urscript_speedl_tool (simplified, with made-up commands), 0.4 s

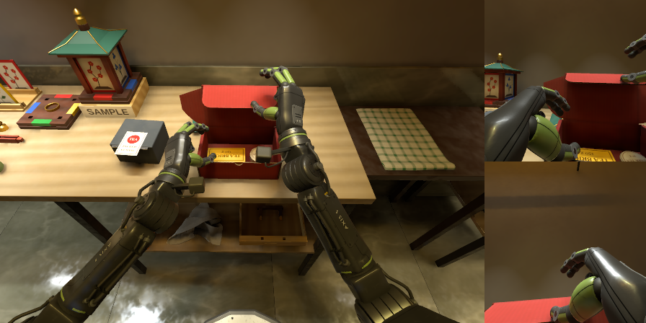R 44 314 481, -53 17 83, 37 -83 42, 56, tips 12 9 125, 23 80 125, 6 80 125, -10 40 66, -21 39 60. L -89 434 425, 52 50 69, 37 60 -71, 53, tips 13 -12 124, 24 -80 125, 6 -80 125, -10 -40 66, -21 -39 59. Base. Head 0 50. Camera 539, 0 77 64, 100 0 0

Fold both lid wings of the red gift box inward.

right: speedl(in_tool([-0.089, 0.099, -0.103, 0.16, -0.20, 0.42]), a=5)
right: rq_move(116)
right: set_thumb([0.005, 0.006, -0.001])
right: set_index([0.000, 0.000, 0.000])
right: set_middle([0.000, 0.000, 0.000])
right: set_ring([0.000, 0.000, 0.000])
right: set_little([0.000, 0.000, 0.000])
left: speedl(in_tool([-0.032, -0.102, -0.039, -0.02, -0.06, -0.35]), a=5)
left: rq_move(114)
left: set_thumb([0.006, -0.005, 0.001])
left: set_index([0.000, 0.000, 0.000])
left: set_middle([0.000, 0.000, 0.000])
left: set_ring([0.000, 0.000, 0.000])
left: set_little([0.000, 0.000, 0.000])
set_base([0.000, 0.000, 0.000])
set_head([0.00, 0.00])
